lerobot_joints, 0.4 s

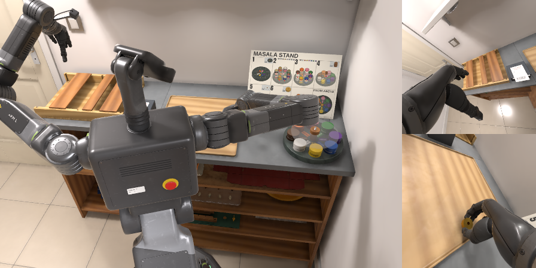R joints 64 82 -88 108 69 -33 15, 417 -385 27, -3 -1 -100, 94 33 -3, 22, tips 16 30 123, 24 66 125, 5 67 125, -10 40 62, -21 39 56. L joints 112 45 -65 90 79 -102 41, 494 242 465, 0 0 -100, -100 2 0, 96, tips 15 12 123, 21 -106 124, 4 -106 125, -13 -107 122, -28 -104 102. Torso joints 342. Base. Camera -759 -54 1053, 74 -12 -66, -20 -98 -5
{"right_j1.pos": 64.3, "right_j2.pos": 82.0, "right_j3.pos": -88.5, "right_j4.pos": 107.8, "right_j5.pos": 69.0, "right_j6.pos": -33.0, "right_j7.pos": 15.0, "right_grip.pos": 23, "right_thumb_x.pos": 16.0, "right_thumb_y.pos": 30.0, "right_thumb_z.pos": 123.5, "right_index_x.pos": 24.0, "right_index_y.pos": 66.5, "right_index_z.pos": 124.6, "right_middle_x.pos": 5.4, "right_middle_y.pos": 66.8, "right_middle_z.pos": 124.6, "right_ring_x.pos": -9.7, "right_ring_y.pos": 40.1, "right_ring_z.pos": 61.6, "right_little_x.pos": -20.8, "right_little_y.pos": 39.3, "right_little_z.pos": 56.0, "left_j1.pos": 111.5, "left_j2.pos": 44.9, "left_j3.pos": -65.2, "left_j4.pos": 90.2, "left_j5.pos": 78.8, "left_j6.pos": -102.3, "left_j7.pos": 40.7, "left_grip.pos": 100, "left_thumb_x.pos": 15.1, "left_thumb_y.pos": 12.0, "left_thumb_z.pos": 123.1, "left_index_x.pos": 21.1, "left_index_y.pos": -105.7, "left_index_z.pos": 124.2, "left_middle_x.pos": 4.0, "left_middle_y.pos": -106.2, "left_middle_z.pos": 125.3, "left_ring_x.pos": -12.5, "left_ring_y.pos": -106.9, "left_ring_z.pos": 121.5, "left_little_x.pos": -28.1, "left_little_y.pos": -104.4, "left_little_z.pos": 102.2, "t1.pos": 341.9, "forward.pos": 0.0, "left.pos": 0.0, "turn_left.pos": 0.0}

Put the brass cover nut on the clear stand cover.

{"right_j1.pos": 70.0, "right_j2.pos": 97.3, "right_j3.pos": -84.9, "right_j4.pos": 104.3, "right_j5.pos": 106.1, "right_j6.pos": -42.1, "right_j7.pos": -29.9, "right_grip.pos": 7, "right_thumb_x.pos": 17.6, "right_thumb_y.pos": 58.5, "right_thumb_z.pos": 111.7, "right_index_x.pos": 21.9, "right_index_y.pos": 50.9, "right_index_z.pos": 120.0, "right_middle_x.pos": 5.3, "right_middle_y.pos": 50.7, "right_middle_z.pos": 117.9, "right_ring_x.pos": -9.6, "right_ring_y.pos": 41.1, "right_ring_z.pos": 57.6, "right_little_x.pos": -20.8, "right_little_y.pos": 39.9, "right_little_z.pos": 52.8, "left_j1.pos": 111.8, "left_j2.pos": 44.8, "left_j3.pos": -65.1, "left_j4.pos": 89.9, "left_j5.pos": 78.8, "left_j6.pos": -102.5, "left_j7.pos": 40.6, "left_grip.pos": 100, "left_thumb_x.pos": 15.1, "left_thumb_y.pos": 12.0, "left_thumb_z.pos": 123.1, "left_index_x.pos": 21.1, "left_index_y.pos": -105.7, "left_index_z.pos": 124.2, "left_middle_x.pos": 4.0, "left_middle_y.pos": -106.2, "left_middle_z.pos": 125.3, "left_ring_x.pos": -12.5, "left_ring_y.pos": -106.9, "left_ring_z.pos": 121.5, "left_little_x.pos": -28.1, "left_little_y.pos": -104.4, "left_little_z.pos": 102.2, "t1.pos": 340.3, "forward.pos": -0.2, "left.pos": 0.0, "turn_left.pos": 0.0}
